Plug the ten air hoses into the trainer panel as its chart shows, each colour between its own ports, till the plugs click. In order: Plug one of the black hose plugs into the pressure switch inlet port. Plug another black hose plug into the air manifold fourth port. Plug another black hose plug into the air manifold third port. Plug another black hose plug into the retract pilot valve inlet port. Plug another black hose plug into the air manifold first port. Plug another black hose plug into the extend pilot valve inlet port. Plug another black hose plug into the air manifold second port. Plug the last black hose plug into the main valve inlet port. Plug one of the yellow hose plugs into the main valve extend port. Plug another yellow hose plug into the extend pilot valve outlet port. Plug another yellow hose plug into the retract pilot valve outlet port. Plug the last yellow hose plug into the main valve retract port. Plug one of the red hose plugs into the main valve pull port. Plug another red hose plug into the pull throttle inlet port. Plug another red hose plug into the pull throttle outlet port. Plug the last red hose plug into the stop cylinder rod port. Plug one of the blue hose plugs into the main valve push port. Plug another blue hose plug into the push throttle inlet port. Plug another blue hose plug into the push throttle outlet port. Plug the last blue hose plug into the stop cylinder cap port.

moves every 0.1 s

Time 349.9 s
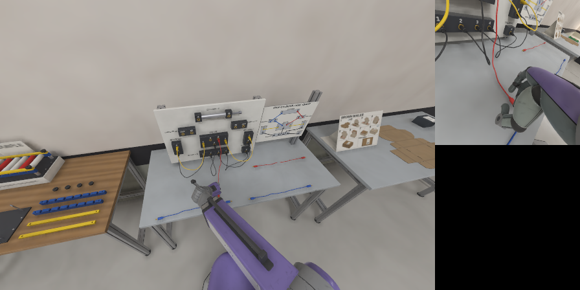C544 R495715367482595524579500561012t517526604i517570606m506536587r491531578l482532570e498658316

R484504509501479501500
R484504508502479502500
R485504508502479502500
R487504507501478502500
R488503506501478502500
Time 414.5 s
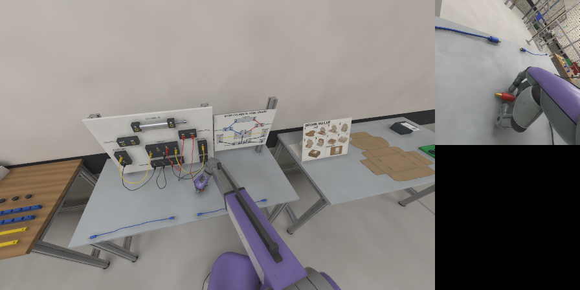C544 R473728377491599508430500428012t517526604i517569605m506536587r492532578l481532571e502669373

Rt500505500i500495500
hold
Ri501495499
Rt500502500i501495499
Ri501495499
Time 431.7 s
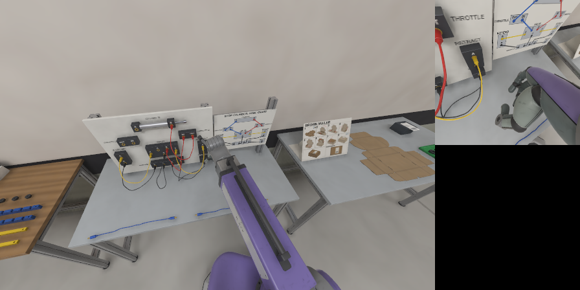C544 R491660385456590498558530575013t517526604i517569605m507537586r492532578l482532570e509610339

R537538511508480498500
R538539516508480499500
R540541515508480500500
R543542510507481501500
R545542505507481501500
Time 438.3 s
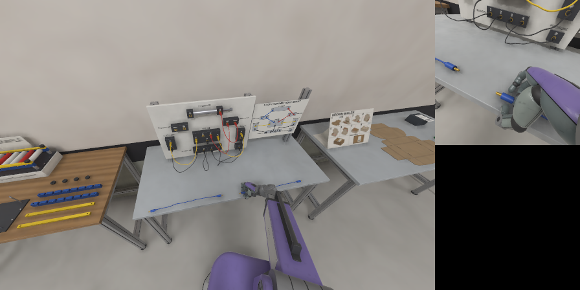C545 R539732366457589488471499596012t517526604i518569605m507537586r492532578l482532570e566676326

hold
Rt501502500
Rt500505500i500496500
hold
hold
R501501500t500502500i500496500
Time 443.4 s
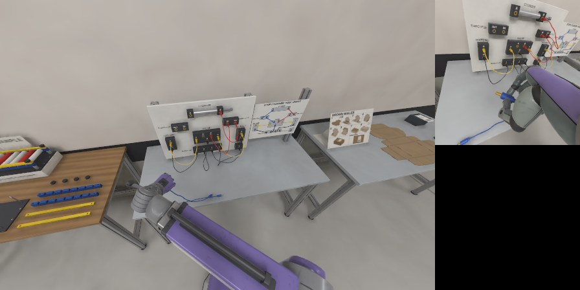C544 R432654342462589524550498586000t518536604i519558604m507532570r492528564l483531556e464615293

R471467493499512500500
R471473519499511500500
R483483541499511500500
R503494552500511500500
R521505554500511500500
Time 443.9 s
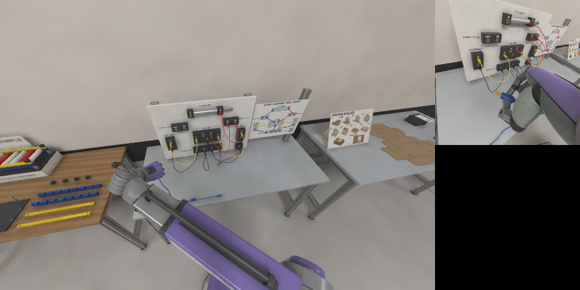C544 R425645356468590530566498575000t518536604i519558604m507532570r492528564l483531556e447605302

R531511552501511500500t502512492i503488493
R536514550501511500500
R538515548501511500500
R539516547500511500500
R539517546500511500500
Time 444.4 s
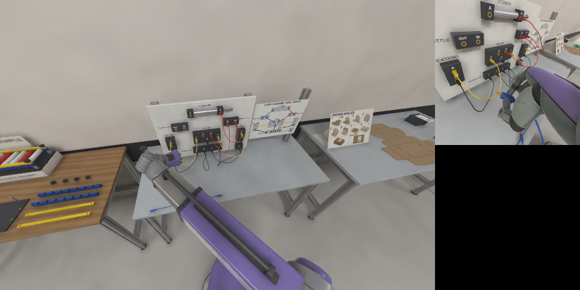C544 R441652380474590536579498562000t519536604i519558604m507532570r492528564l483531556e453610324

R539517546500511500500
R539517546500511500500
R539517546500511499500
R539517546501511499500
R538517547501511500500
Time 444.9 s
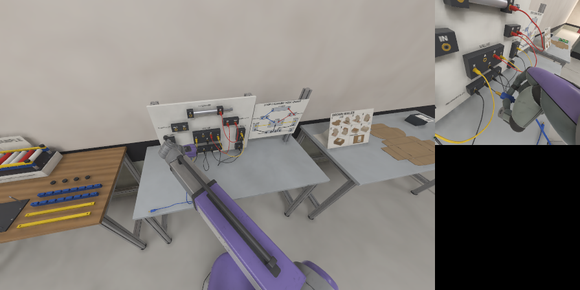C545 R455663398481590540589498546000t519536604i519558604m507532570r492528564l483531556e458620340

R537516547501511500500
R536516548500511500500
R535516548500511499500
R530515547500510500500
R522513543501509500500
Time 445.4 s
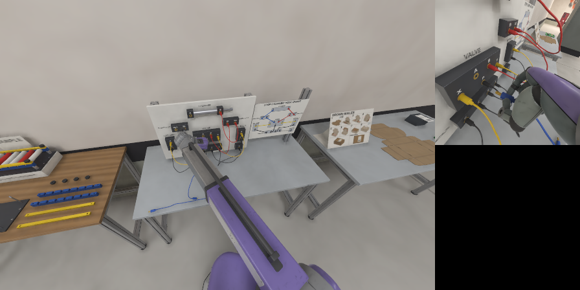C543 R475669429489590543596498528000t519536604i519558604m507532570r492528564l483531556e468624372

R512510536501507500500
R504506528
R500502518500502500500
R500500508t500508494i502491495
Rt500505496i501494497
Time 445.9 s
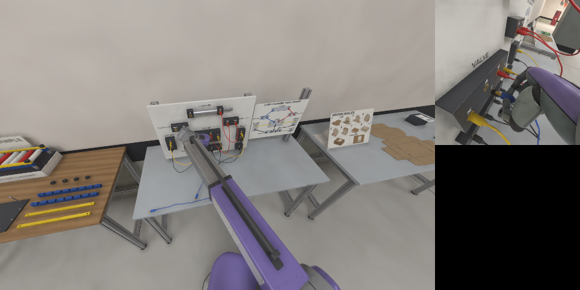C543 R477671439492590543597498523000t519536604i519559604m507532570r492528564l483531556e467627386

hold
hold
hold
hold
R500498498
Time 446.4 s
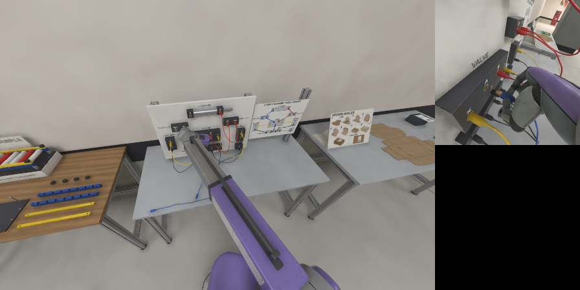C543 R477671439492590544597498523000t519536603i519559605m507532570r492528564l483531556e467627386

hold
hold
Rt499504497
hold
hold
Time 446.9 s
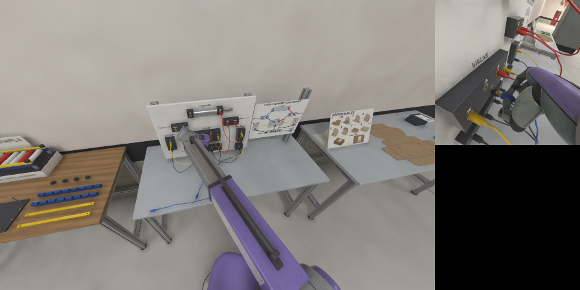C543 R477671439492590544597498523000t518536603i519559605m507532570r492528564l483531556e467627386

R501498506499499499500
R500499513498499499500
R500499514
R499499509
R500498505
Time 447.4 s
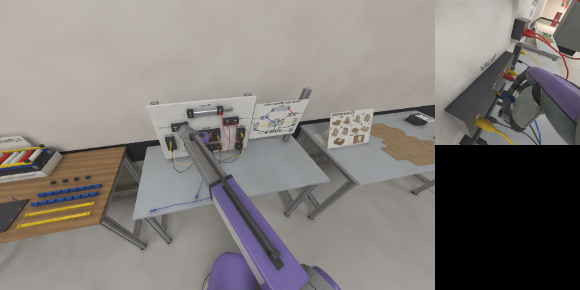C543 R476671444492591542597497524000t518536603i519559605m507532570r492528564l483531556e467626391

R500498504
R500498503
R500499502
R500499502
R500499502
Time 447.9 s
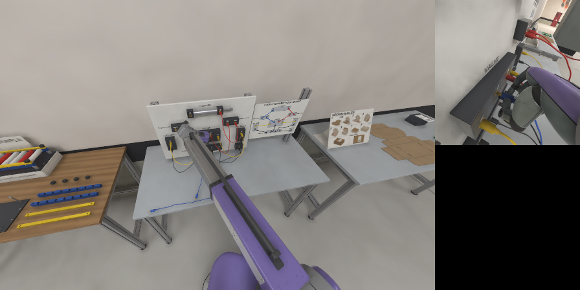C543 R476671446492591542597497524000t518536603i519559605m507532570r492528564l483531556e466627393

hold
hold
Rt501505497i502491495
Rt500507496i502490494
Rt501508495i503489493
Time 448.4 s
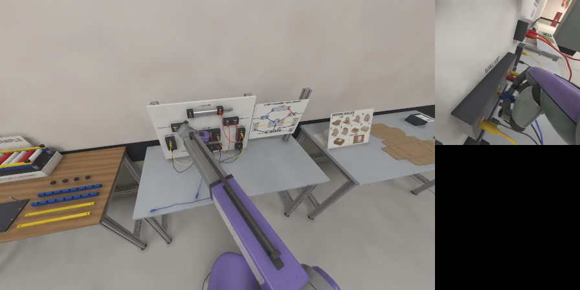C543 R476671446492590542597497524000t518536603i519559605m507532570r492528564l483531556e466627393

Rt501512493i503485490
R500499501t501510494i502487491
R499499502t501512492i500486491
R499499503t501511493i502487492
R499499504t502513492
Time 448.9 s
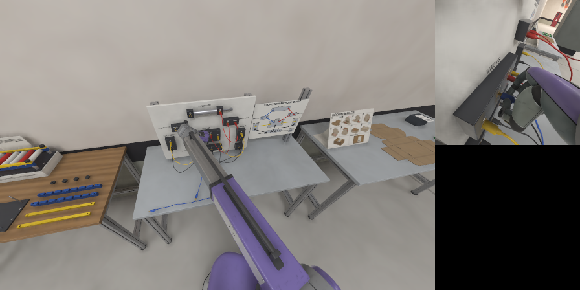C545 R471674440492590542597497525000t518536604i519558604m507532570r492528564l483531556e462629386

R499499505t502514491i504485490
R499499505i503485490
R499499506
R498500507
R498500508
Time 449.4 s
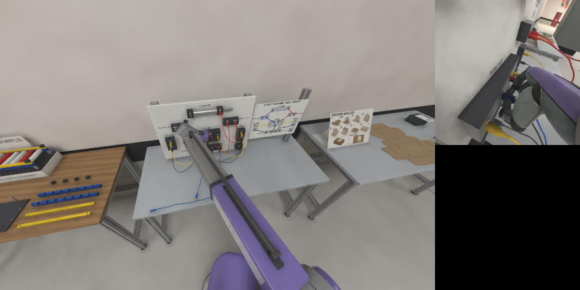C545 R471674442492590542597497525000t517536603i519558604m507532570r492528564l483531556e462629389

R498500507
hold
hold
R500500501
R501499498
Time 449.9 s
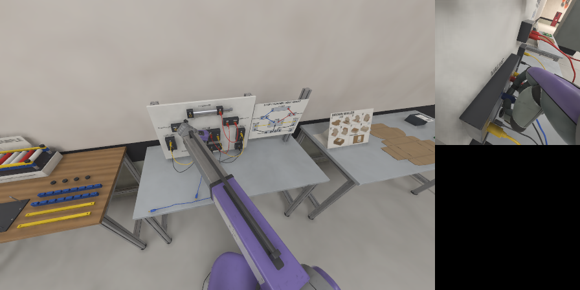C545 R471674442492590542597497525000t517536604i519558604m507532570r492528564l483531556e461629389

R501499496
R501499496
R501499496
hold
R501498497
hold
